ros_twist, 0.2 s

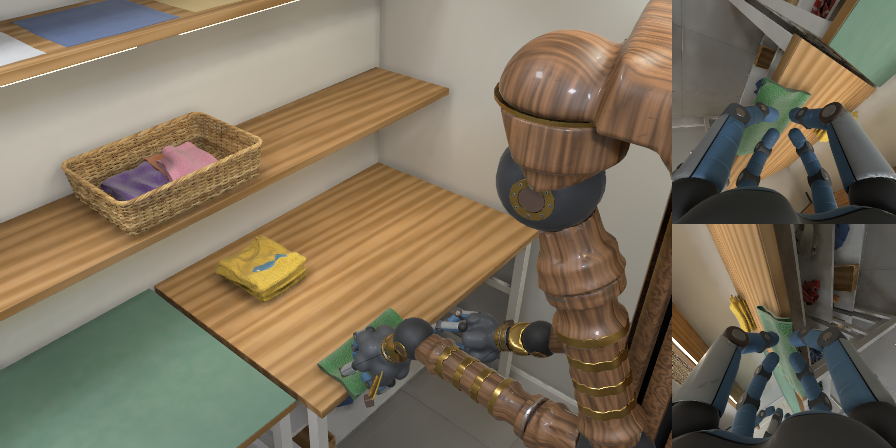R 463 -121 38, 88 13 -46, -34 84 -43, 28, tips 0 -24 179, 24 0 179, 0 24 178, -24 0 178. L 501 124 96, 61 -13 -78, 29 95 6, 28, tips 0 24 179, 24 0 179, 0 -24 179, -24 0 179. Base. Camera -221 910 1196, 59 -59 -55, -72 -70 -3

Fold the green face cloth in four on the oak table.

right_twist: {linear: {x: 0.013, y: 0.001, z: -0.006}, angular: {x: 0.35, y: 0.01, z: -0.16}}
right_gripper: {position: 0.028}
right_thumb: {thumb_x: 0.000, thumb_y: 0.000, thumb_z: 0.000}
right_index: {index_x: 0.000, index_y: 0.000, index_z: 0.000}
right_middle: {middle_x: 0.000, middle_y: 0.000, middle_z: 0.000}
right_ring: {ring_x: 0.000, ring_y: 0.000, ring_z: 0.000}
left_twist: {linear: {x: 0.016, y: -0.021, z: 0.033}, angular: {x: -0.23, y: 0.29, z: 0.31}}
left_gripper: {position: 0.028}
left_thumb: {thumb_x: 0.000, thumb_y: 0.000, thumb_z: 0.000}
left_index: {index_x: 0.000, index_y: 0.000, index_z: 0.000}
left_middle: {middle_x: 0.000, middle_y: 0.000, middle_z: 0.000}
left_ring: {ring_x: 0.000, ring_y: 0.000, ring_z: 0.000}
cmd_vel: {linear: {x: 0.000, y: 0.000}, angular: {z: 0.00}}
